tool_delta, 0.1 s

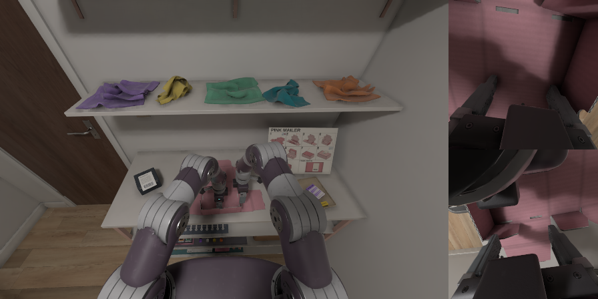R 89 787 470, 0 100 -2, -8 2 100, 86. L -27 846 458, 0 100 0, 2 0 -100, 90. Base. Camera 861, 0 70 72, 100 0 0

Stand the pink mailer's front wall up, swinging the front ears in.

R500501506498500500501 L499501504500500500500 B500500500
